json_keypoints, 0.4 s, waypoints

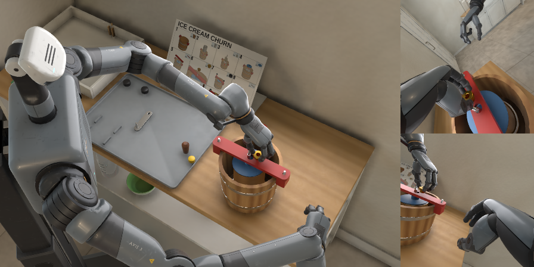R 695 -236 242, 5 49 -87, 68 62 38, 39, tips 17 19 124, 26 75 125, 6 75 124, -13 40 67. L 626 31 250, 2 0 -100, -67 74 -1, 21, tips 14 -33 122, 25 -68 126, 6 -72 125, -14 -43 56. Base. Camera 261 -833 1572, 12 59 -79, 97 -23 -2
{"right": {"points": [689.1, -294.8, 346.2, 674.3, -254.5, 230.3, 714.7, -217.8, 253.0], "thumb": [17.0, 19.1, 123.7], "index": [26.1, 74.6, 124.6], "middle": [5.6, 74.8, 124.3], "ring": [-13.1, 40.4, 66.9]}, "left": {"points": [623.8, 31.0, 369.9, 612.1, 46.3, 249.7, 639.6, 15.9, 250.2], "thumb": [14.4, -32.7, 122.0], "index": [25.4, -68.2, 125.5], "middle": [5.6, -72.0, 125.4], "ring": [-13.6, -43.3, 56.1]}, "base": [0.0, 0.0, 0.000]}

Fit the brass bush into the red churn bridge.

{"right": {"points": [688.4, -293.2, 347.2, 673.6, -253.2, 231.2, 714.1, -216.4, 253.9], "thumb": [17.1, 18.9, 123.7], "index": [26.0, 74.7, 124.6], "middle": [5.6, 74.9, 124.3], "ring": [-13.1, 40.4, 67.4]}, "left": {"points": [619.0, 36.9, 348.0, 612.8, 44.9, 228.0, 626.2, 30.1, 228.0], "thumb": [18.4, -46.5, 118.1], "index": [24.3, -53.6, 121.2], "middle": [5.6, -58.9, 121.4], "ring": [-13.4, -43.3, 56.2]}, "base": [-0.1, 0.0, 0.001]}
